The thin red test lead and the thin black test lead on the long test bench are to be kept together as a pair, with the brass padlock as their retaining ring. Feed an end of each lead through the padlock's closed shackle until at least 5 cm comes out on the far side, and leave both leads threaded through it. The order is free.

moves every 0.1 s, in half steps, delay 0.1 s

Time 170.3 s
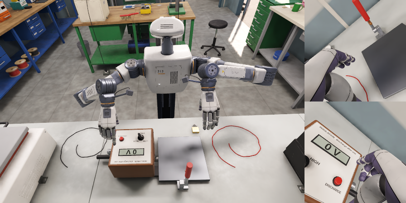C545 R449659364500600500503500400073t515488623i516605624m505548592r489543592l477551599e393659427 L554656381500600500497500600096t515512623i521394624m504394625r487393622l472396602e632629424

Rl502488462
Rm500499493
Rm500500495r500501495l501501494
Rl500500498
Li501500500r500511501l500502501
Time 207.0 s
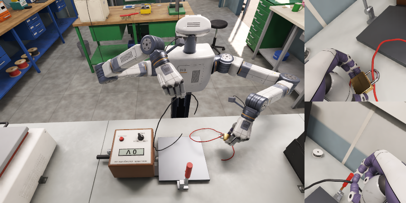C545 R526612365528595484530476408000t517535607i520548608m507545563r490543556l478542551e438617421 L588686370478597509539500592036t516486625i523432624m508437625r490457556l478458551e676653435

R568594491528488505500
R566590491526490503500
R562584493522492502500
R556576497520494502500
R546562501512496502500
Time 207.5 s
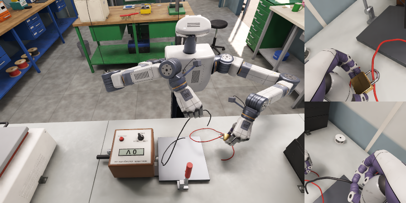C545 R542635364526596508539497408000t517535607i520548608m507545563r490543556l478542551e448622411 L588686369478597509539500592036t516486625i523432624m508437625r490457556l478458551e676654435

R540550503506496500500
R534540505502498500500
R528534505
R518520504
hold
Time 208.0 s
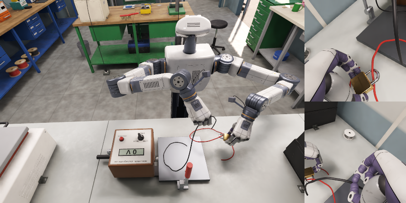C545 R551645365525596511540500408000t517535607i520548608m507545563r490543556l478542551e453625407 L588686369478597509539500592036t516486625i523432624m508437625r490457556l478458551e676654435

hold
hold
hold
hold
hold
